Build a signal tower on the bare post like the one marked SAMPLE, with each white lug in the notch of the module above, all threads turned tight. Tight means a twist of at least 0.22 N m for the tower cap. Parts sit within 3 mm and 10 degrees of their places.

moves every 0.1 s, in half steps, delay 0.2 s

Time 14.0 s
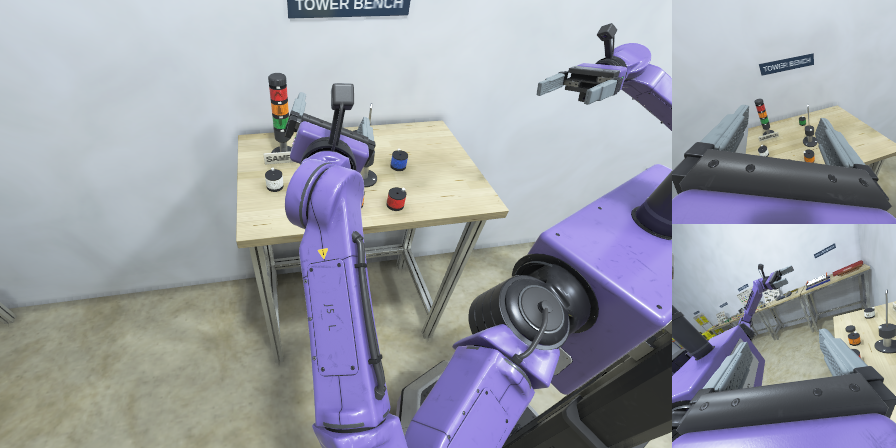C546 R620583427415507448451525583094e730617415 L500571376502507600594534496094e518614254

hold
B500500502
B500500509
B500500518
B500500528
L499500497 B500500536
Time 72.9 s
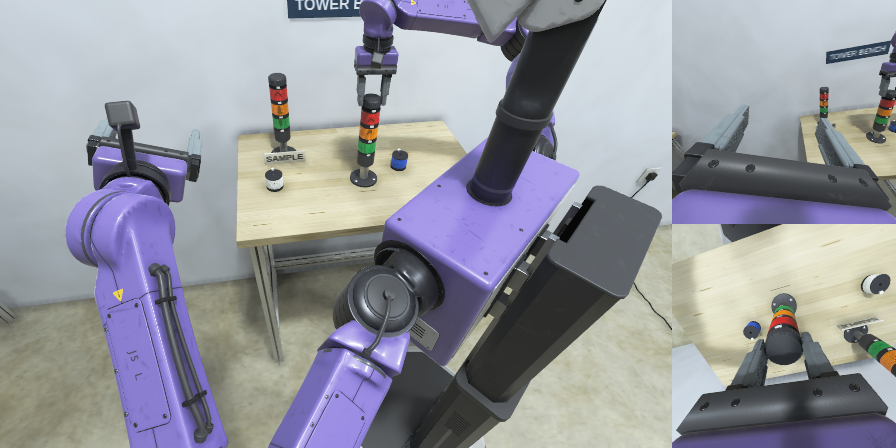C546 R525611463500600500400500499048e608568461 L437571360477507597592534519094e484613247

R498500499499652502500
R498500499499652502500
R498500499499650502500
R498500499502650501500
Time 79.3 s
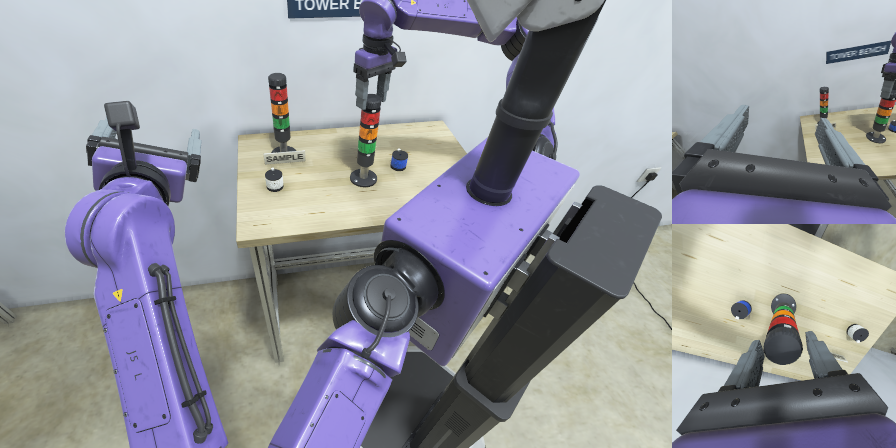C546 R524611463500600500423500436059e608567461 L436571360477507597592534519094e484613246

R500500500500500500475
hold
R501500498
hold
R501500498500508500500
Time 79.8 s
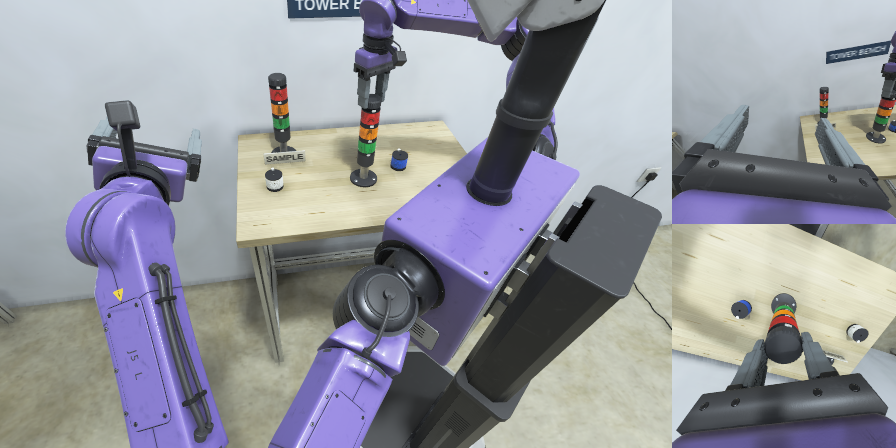C546 R524611463500600500423500436048e608567461 L437571360477507597592534519094e484613246

R501500498500546500500
R501500498500590500500e498508506
R501500498500626500500
R499500497500644500500
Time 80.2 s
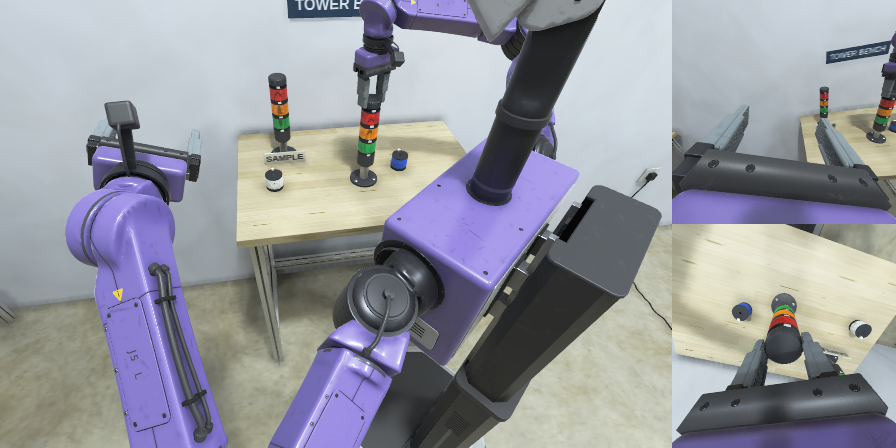C546 R524611463500600500416500446048e608567461 L436571360477507597592534519094e484613246

R499500497500650500500
R499502497500652500500
R499502497500652500500
R499502497500652500500
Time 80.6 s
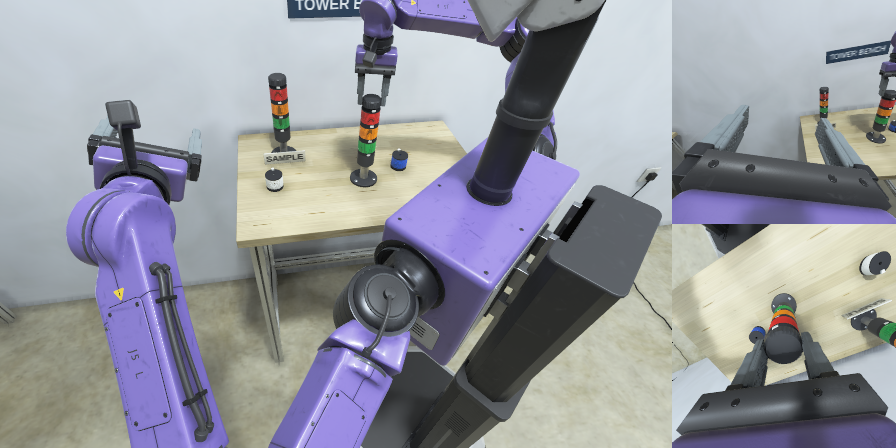C546 R525611463500600500404500528048e607568462 L437571360477507597592534519094e484613247

R497502497500652500500
R496502498500652500500
R496502498500652500500
R496502498502652501500
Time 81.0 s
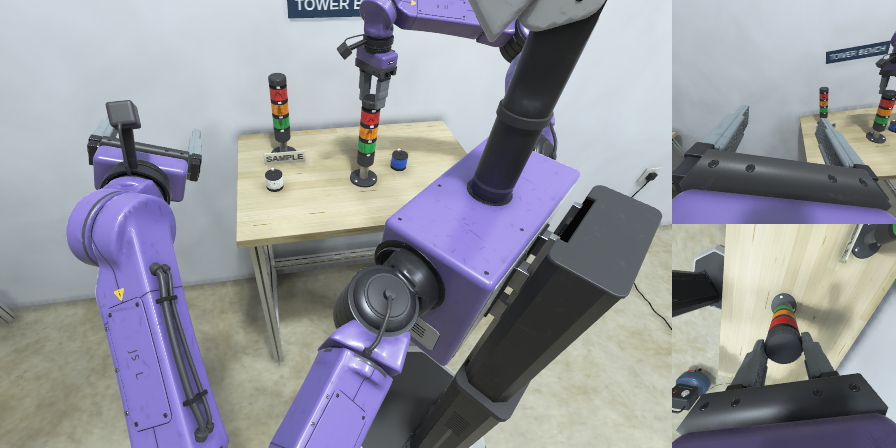C546 R525611463500600500456500590048e607569462 L437570360477507597592534519094e484613247

R496502498502652501500
R496502500502654501500
R496502500502654501500
R496502500502652501500
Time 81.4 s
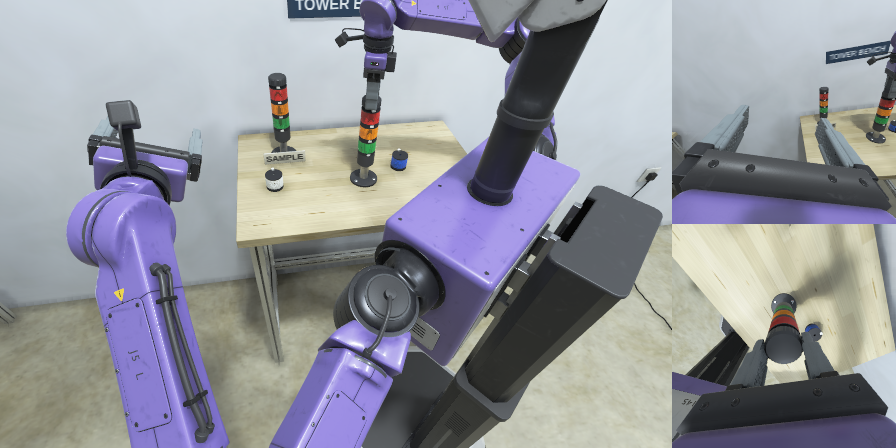C546 R525611463500600499526500597048e607569462 L437570360477507597592534519094e484613246

R497502501502652501500
R497502501502652501500
R497502501502652501500
R497502503502652501500
